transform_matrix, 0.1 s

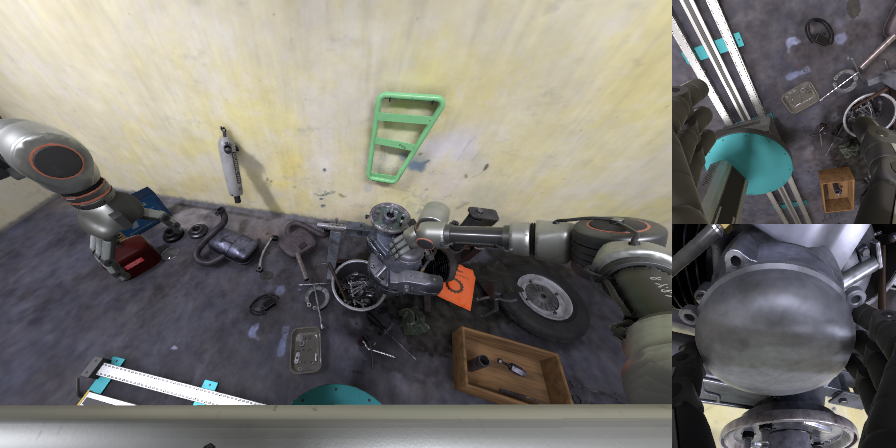R 633 -277 398, 21 8 -98, -35 94 0, 120, tips 0 -76 144, 23 60 147, 0 62 148, -23 58 148. L 421 419 702, 0 0 -100, 84 -54 0, 116, tips 0 67 145, 23 -66 146, 0 -66 147, -23 -66 147. Base. Head 0 49. Camera 128 0 1114, 66 0 -75, 0 -100 0
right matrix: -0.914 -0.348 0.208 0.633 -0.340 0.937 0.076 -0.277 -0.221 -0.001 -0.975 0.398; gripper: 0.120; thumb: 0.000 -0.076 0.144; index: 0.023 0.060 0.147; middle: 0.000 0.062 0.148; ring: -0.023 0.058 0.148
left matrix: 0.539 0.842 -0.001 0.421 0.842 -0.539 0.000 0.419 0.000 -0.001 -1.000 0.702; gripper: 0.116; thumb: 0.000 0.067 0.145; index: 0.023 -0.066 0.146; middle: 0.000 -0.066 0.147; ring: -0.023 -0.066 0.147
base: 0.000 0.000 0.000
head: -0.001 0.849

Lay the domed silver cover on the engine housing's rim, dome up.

right matrix: -0.914 -0.348 0.209 0.633 -0.340 0.937 0.076 -0.277 -0.223 -0.002 -0.975 0.394; gripper: 0.105; thumb: 0.000 -0.057 0.150; index: 0.023 0.055 0.148; middle: 0.000 0.043 0.150; ring: -0.023 0.048 0.150
